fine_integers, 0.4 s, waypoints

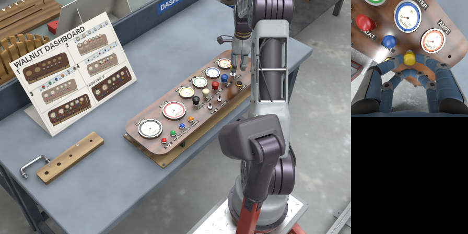R 678 -429 110, 0 0 -100, 64 -77 0, 20, tips 18 -18 146, 18 18 146, -18 4 146, -18 -5 146. Base. Camera 0 626 1184, 46 -48 -74, -72 -69 0
67820,-42877,11005,-29508,-10751,52,1998,1808,-1781,14569,1842,1817,14575,-1842,448,14567,-1842,-501,14556,0,0,0

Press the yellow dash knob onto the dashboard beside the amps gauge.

67871,-42911,10053,-29508,-10751,53,511,1815,461,13497,1842,-1406,12898,-1842,-2740,12413,-1842,2765,12386,0,-10,-4
